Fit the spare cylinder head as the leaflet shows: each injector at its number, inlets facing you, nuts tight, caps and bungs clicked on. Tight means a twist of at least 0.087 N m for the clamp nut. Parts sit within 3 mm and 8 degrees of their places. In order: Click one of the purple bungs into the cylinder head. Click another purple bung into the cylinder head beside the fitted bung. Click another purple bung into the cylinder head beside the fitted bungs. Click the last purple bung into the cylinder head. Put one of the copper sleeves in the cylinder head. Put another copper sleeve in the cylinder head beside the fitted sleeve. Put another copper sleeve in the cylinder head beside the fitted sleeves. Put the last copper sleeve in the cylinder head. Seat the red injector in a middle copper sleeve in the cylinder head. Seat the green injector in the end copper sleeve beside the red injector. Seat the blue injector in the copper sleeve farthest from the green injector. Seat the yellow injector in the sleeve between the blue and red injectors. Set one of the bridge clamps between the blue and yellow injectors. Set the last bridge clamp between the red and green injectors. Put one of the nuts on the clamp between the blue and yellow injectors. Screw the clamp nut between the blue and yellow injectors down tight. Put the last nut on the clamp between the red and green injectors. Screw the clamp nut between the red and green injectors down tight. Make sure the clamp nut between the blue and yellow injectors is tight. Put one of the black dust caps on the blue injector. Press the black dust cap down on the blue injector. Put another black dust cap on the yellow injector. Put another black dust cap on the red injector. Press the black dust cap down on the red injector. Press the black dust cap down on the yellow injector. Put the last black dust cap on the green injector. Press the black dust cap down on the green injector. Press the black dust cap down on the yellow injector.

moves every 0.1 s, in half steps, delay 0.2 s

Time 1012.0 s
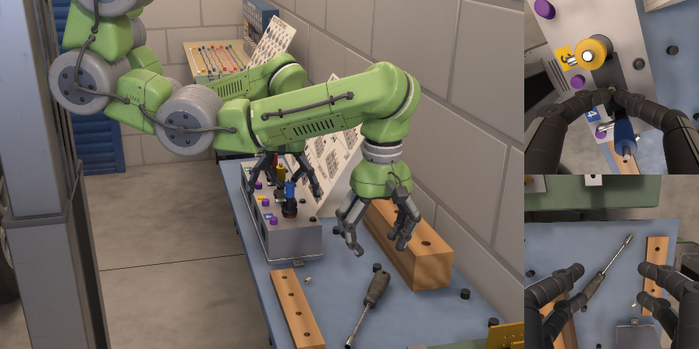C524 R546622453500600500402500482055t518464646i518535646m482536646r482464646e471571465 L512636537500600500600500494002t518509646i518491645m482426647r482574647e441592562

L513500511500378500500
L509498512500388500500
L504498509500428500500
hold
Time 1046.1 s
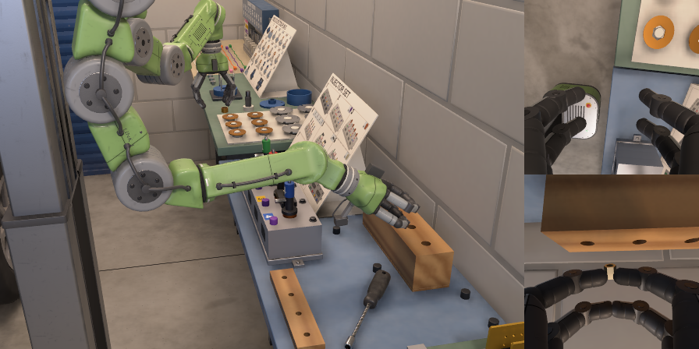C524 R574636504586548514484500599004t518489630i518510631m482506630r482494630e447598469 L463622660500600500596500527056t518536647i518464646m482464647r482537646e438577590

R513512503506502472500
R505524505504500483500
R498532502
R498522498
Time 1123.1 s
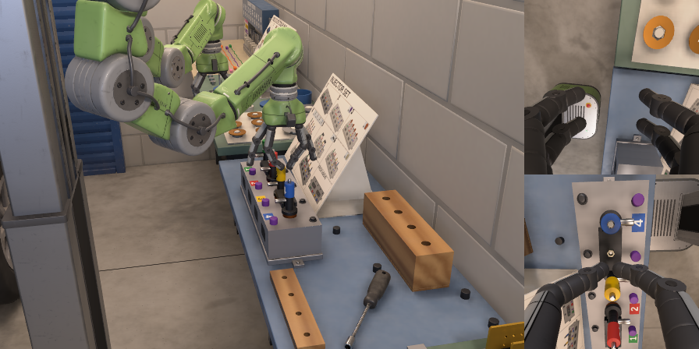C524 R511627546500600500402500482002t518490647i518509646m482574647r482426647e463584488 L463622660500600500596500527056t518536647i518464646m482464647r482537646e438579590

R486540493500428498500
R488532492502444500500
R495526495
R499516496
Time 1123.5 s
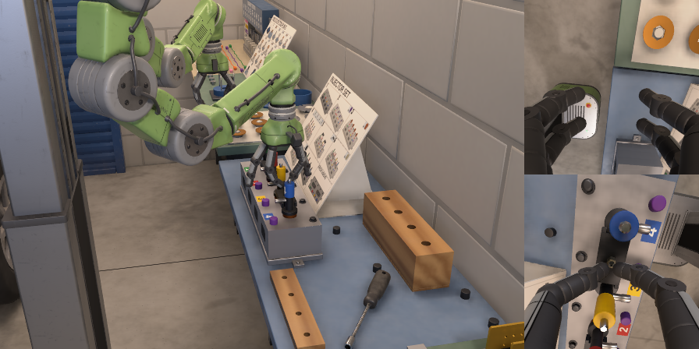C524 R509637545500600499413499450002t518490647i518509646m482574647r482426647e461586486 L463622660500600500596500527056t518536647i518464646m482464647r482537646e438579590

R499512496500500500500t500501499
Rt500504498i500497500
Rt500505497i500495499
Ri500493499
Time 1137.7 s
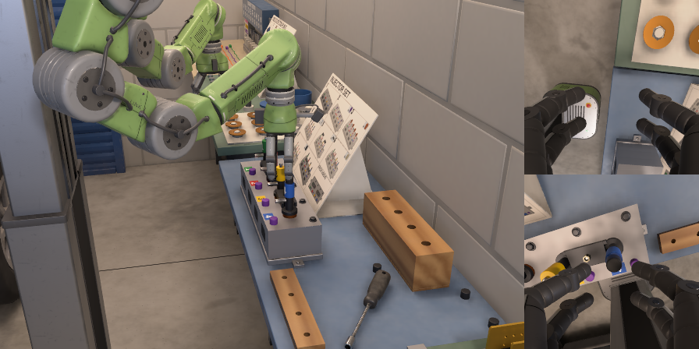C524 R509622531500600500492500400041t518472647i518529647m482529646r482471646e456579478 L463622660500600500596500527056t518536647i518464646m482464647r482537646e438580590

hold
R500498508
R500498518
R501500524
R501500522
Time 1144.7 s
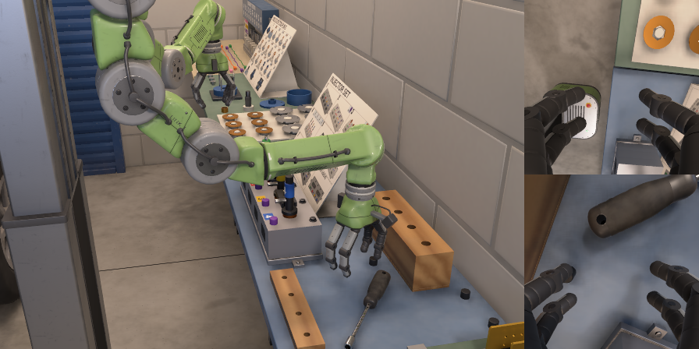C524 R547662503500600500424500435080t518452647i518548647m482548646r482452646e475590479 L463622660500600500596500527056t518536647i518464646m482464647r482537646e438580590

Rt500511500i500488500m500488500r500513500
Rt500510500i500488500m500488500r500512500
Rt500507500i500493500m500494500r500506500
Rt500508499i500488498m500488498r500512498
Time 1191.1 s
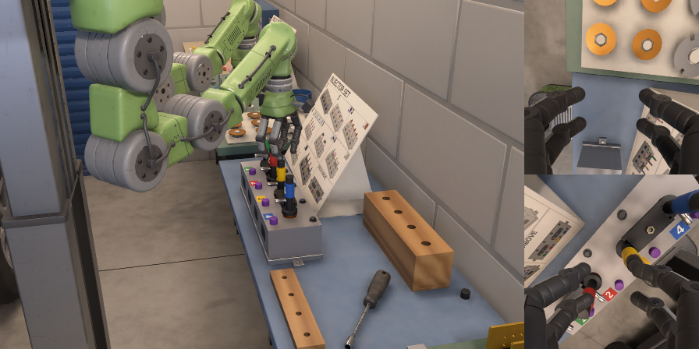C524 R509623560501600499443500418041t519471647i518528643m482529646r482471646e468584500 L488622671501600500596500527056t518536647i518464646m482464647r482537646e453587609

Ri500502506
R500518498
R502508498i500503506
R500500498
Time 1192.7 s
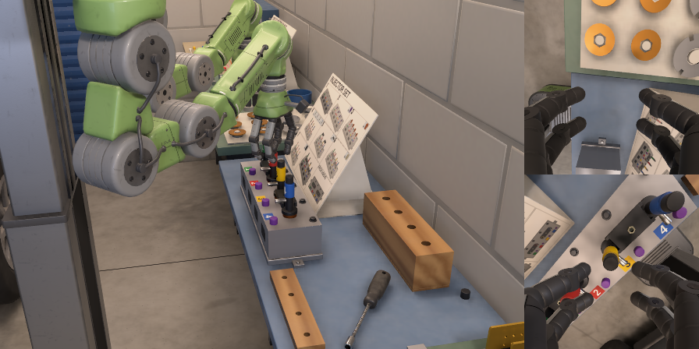C524 R506622555500600500443500418042t519471647i518529646m482529646r482471646e464585495 L489622671500600500596500527056t518536647i518464646m482464647r482537646e453587609

hold
R499506496t500503500i500497500m500497500r500502500
R502512498t500505500i500495500m500495500r500505500
R502514498
R500514498t500505500i500495500m500495500r500504500
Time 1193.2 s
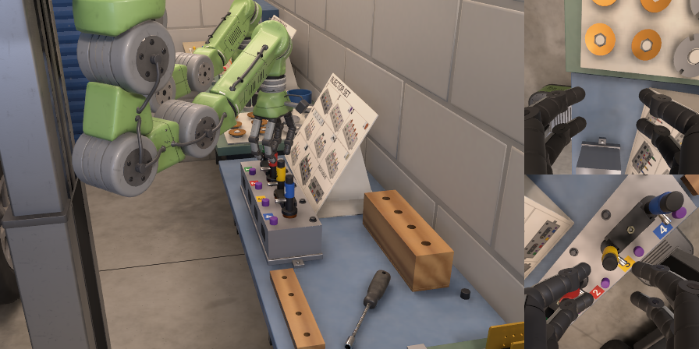C524 R506622554500600500443500418039t519473647i518528646m482528646r482472646e465586495 L488622671500600500596500527056t518536647i518464646m482464647r482537646e453587609

R497514497t500505500i500495500m500495500r500504500
R497512497t500501500i500499500m500499500r500501500
R497508497t500503499i500495499m500495499r500506499
R498506498t500501500i500498500m500499500r500501500
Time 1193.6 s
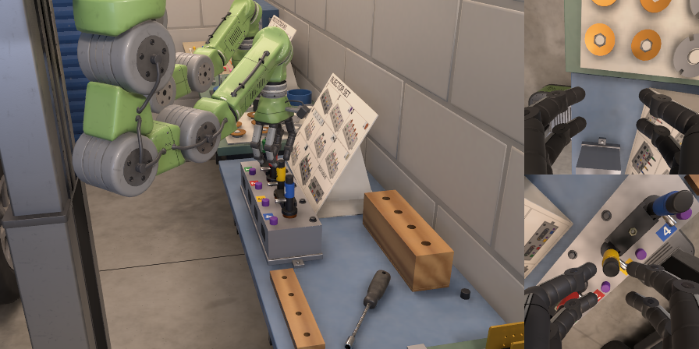C524 R506625555500600500443500418028t519478647i518523646m482522646r482476646e465588494 L489622671500600500596500527056t518536647i518464646m482464647r482537646e453587609

Rt500502499i500497499m500497499r500503499
Rt500503499i500496499m500496499r500503499
Rt500500501i500500501m500500501r500500501
Rt500501500i500498500m500498500r500502500
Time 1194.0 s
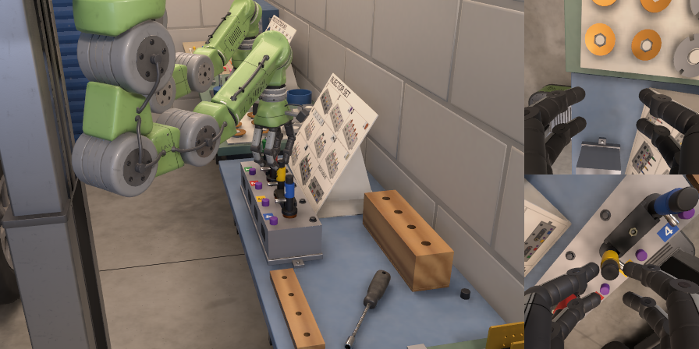C524 R506627555500600500443500418022t519481646i518519646m482519646r482480646e464590494 L489622671500600500596500527056t518536647i518464646m482464647r482537646e453587609

Rt500498501i500502501m500502501r500499501
hold
Rt500501500i500499500
Rt500501500i500499500
hold
Rt500501500i500499500
Ri500499500
hold
Rt500501500i500499500
Ri500499500
Rt500501500
Ri500499500
Rt500501500i500499500
hold
Rt499501500i500499500
hold
Rt499502500i500499500
hold
R499498496
R499496496t500501500
hold
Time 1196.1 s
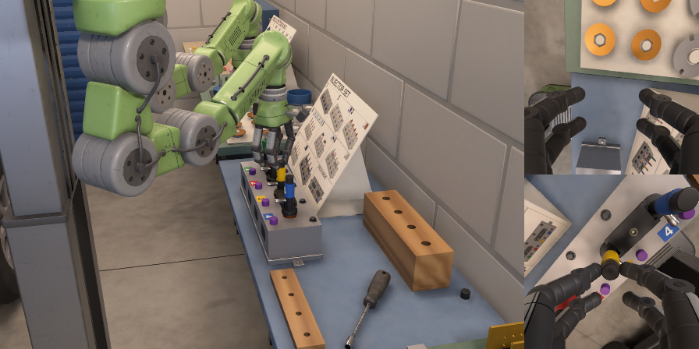C524 R506627555500600500443500418016t518484647i518516646m482519647r482480646e464590494 L489622671500600500596500527056t518536647i518464646m482464647r482537646e453587609

R498496498i500499500
R498494498
hold
Ri500499500
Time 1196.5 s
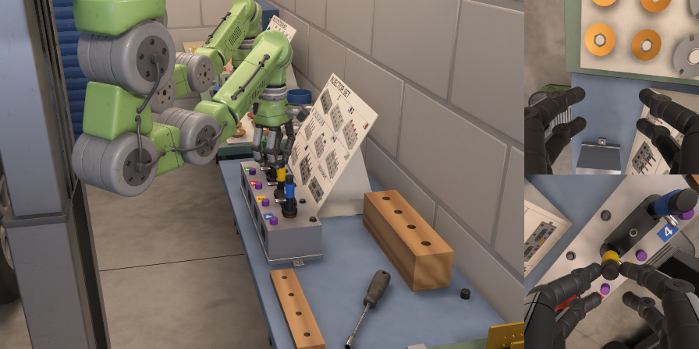C524 R506626555500600500443500418016t518483647i518516647m482519647r482480646e464589494 L489622671500600500596500527056t518536647i518464646m482464647r482537646e453587609

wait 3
Ri500499500
R499496496
hold
R497498497
hold
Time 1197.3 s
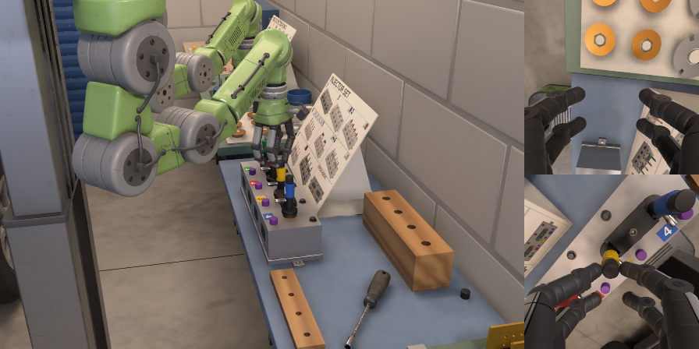C524 R506626554500600500443500418016t518483647i518516647m482519647r482480646e464589494 L489622671500600500596500527056t518536647i518464646m482464647r482537646e453587609

Ri500499500
Rt501497499i500504499
Rt501490499i500509499m500506500r500494500
Rt501483499i500515500m500511500r500489500
Rt500483500i500518500m500516500r500484500
Rt500484500i500519500m500518500r500482500
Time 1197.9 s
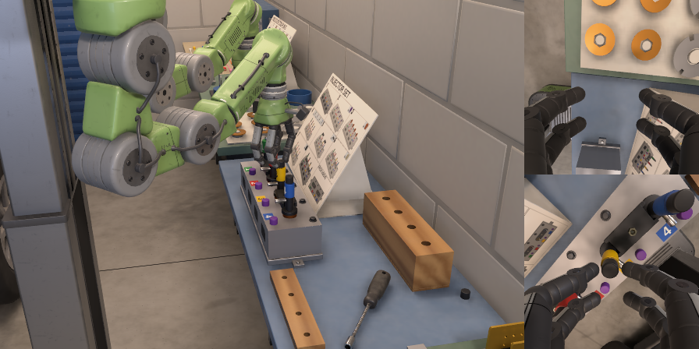C524 R506626554500600500443500418027t519477646i518520646m482522647r482478646e464589494 L489622671500600500596500527056t518536647i518464646m482464647r482537646e453587609

Rt500485500i500519500m500519500r500481500
Rt500483500i500519500m500519500r500481500
Rt500482500i500519500m500519500r500481500
Rt500481500i500519500m500519500r500481500
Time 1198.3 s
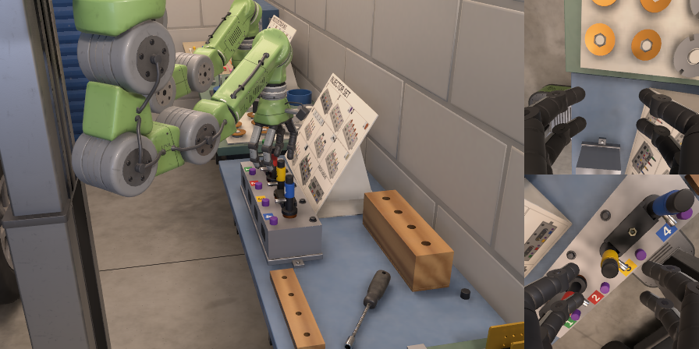C524 R506626554500600500443500418070t519456646i518542647m482542647r482457647e464589494 L489622671500600500596500527056t518536647i518464646m482464647r482537646e453587609

Rt500482500i500519500m500519500r500481500
Rt500488501i500516500m500516500r500484500
Rt500493500m500510499
Rt500494500
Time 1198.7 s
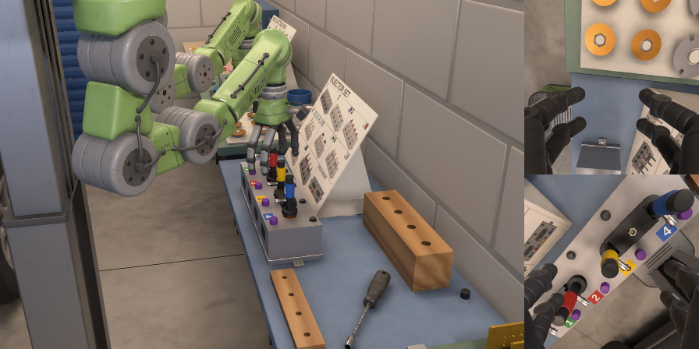C524 R506626554500600500443500418117t519433647i518566647m482566647r482433647e464589494 L489622671500600500596500527056t518536647i518464646m482464647r482537646e453587609

Rt500497500
Rt500499500
hold
hold
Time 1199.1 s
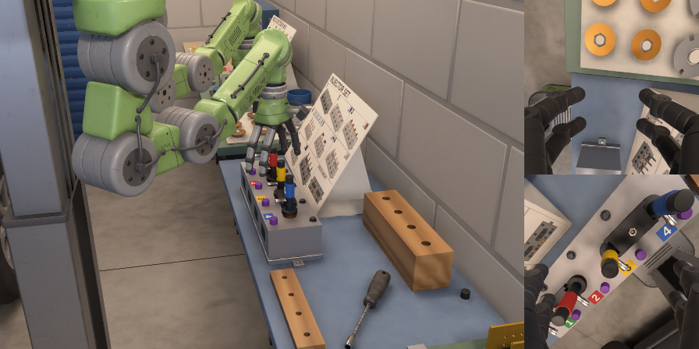C524 R506626554500600500443500418126t519427647i518573647m482573646r482427647e464589494 L489622671500600500596500527056t518536647i518464646m482464647r482537646e453587609

hold
R500496498
R500492498
R499486496
R497482497
R497480497
R498480498
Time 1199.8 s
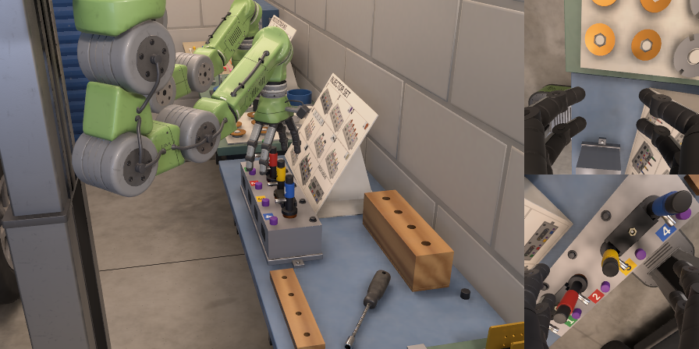C524 R506624554500600500443500418126t519427647i518573647m482573646r482427647e464587494 L489622671500600500596500527056t518536647i518464646m482464647r482537646e453587609

R502484502
R515490511500502500500
R528496516500504500500
R544498507500508500500
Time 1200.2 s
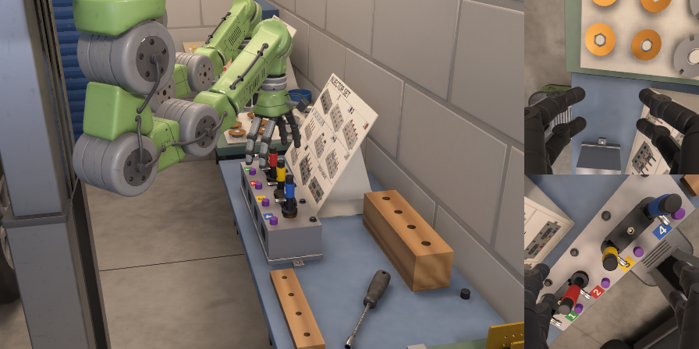C524 R506620555500600500443500418126t519427647i518573647m482573646r482427647e465585495 L488622671500600500596500527056t518536647i518464646m482464647r482537646e453587609

R557498489502512500500
R567498469502514500500
R574498453502514500500
R580498443500514500500
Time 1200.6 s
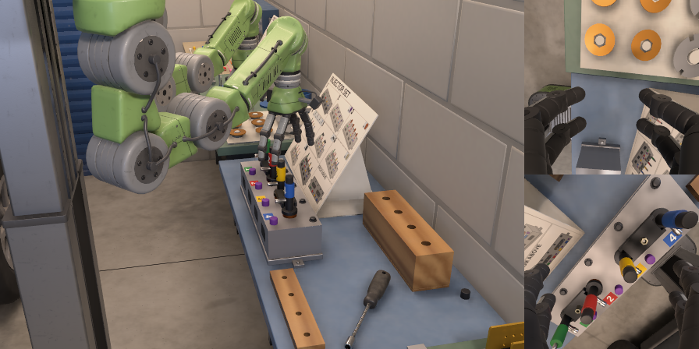C524 R515620556500600500438500421126t519427647i518573647m482573646r482427647e471584499 L489622672500600500596500527056t518536647i518464646m482464647r482537646e453587609

R585498440500514498500
R589498437500516498500
R586498436500516498500e542488487
R583498432500516498500e541484483
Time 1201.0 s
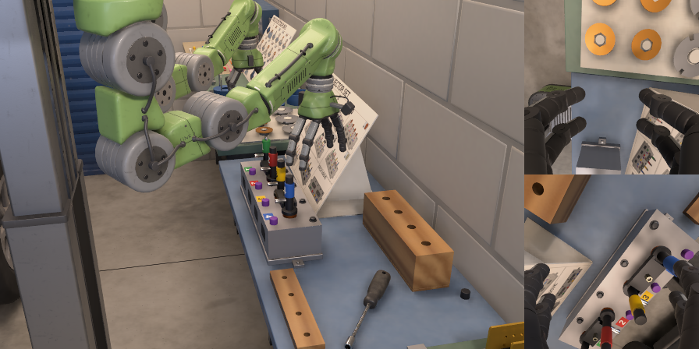C524 R532620545499600500430499428126t519427647i518573647m482573646r482427647e478583497 L488622671500600500596500527056t518536647i518464646m482464647r482537646e453587608

R580500429500516498500
R575500422502516498500
R570498417502516498500
R562498412500516498500
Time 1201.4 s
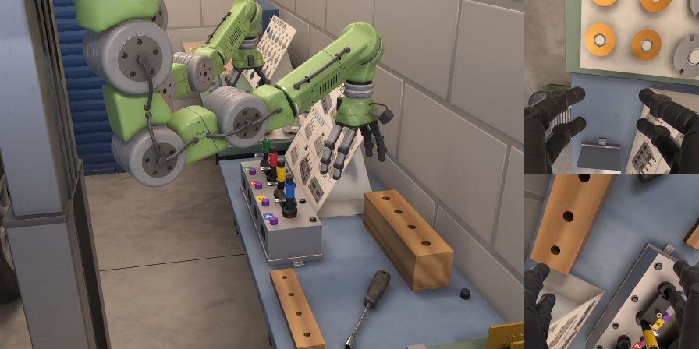C524 R551620532499600500422499437126t519427647i518573647m482573646r482427647e488580494 L488622671500600500596500527056t518536647i518464646m482464647r482537646e453587609

R558498409500514498500
R553498406500514498500
R548498403500516498500
R546498402500516498500
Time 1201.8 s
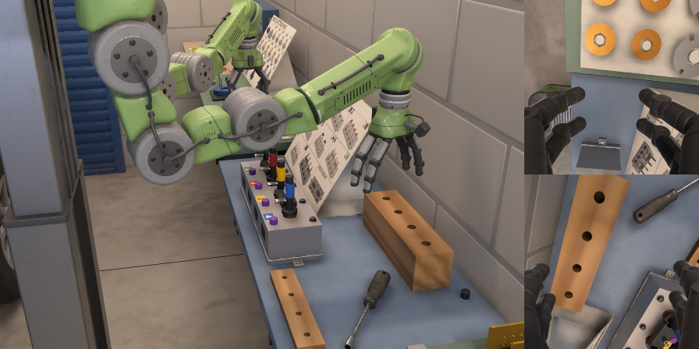C524 R567620511499600501415500447126t519427647i518573647m482573646r482427647e498579485 L489622671500600500596500527056t518536647i518464646m482464647r482537646e453587609

R546498402500516498500
R546504402498516498500
R543514406498518498500
R533544429500518498500e524510470
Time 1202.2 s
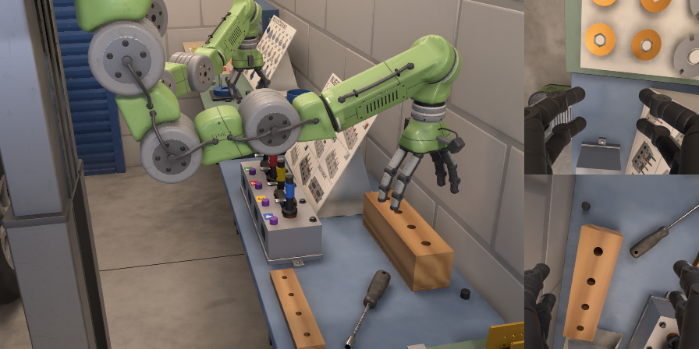C524 R577620490500600501409500458126t519427647i518573647m482573646r482427647e504577477 L488622671500600500596500527056t518536647i518464646m482464647r482537646e453587609

R521576454500516498500e510528481
R507598478500516498500
R499604494500516498500
R496602501500514498500
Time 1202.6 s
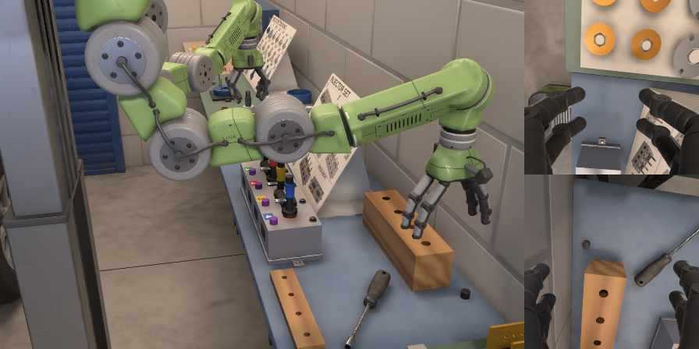C524 R583629478499600500405499468126t519427647i518573647m482573646r482427647e508579473 L489622671500600500596500527056t518536647i518464646m482464647r482537646e453587609

R496594501500512498500
R498574500500510498500
R498552502502508498500
R497526503
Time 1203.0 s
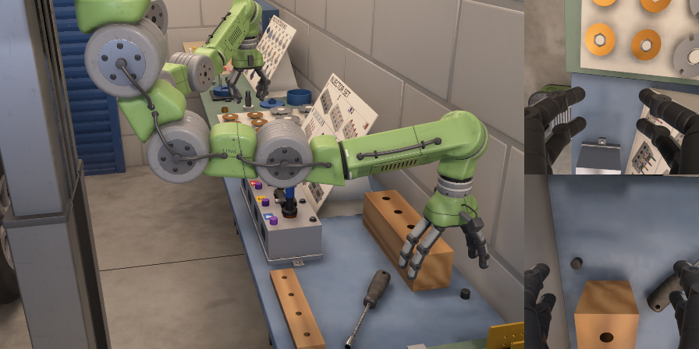C524 R584650477499600500402499478126t519427647i518573647m482573646r482427647e507590472 L489622671500600500596500527056t518536647i518464646m482464647r482537646e453587609

hold
hold
hold
hold
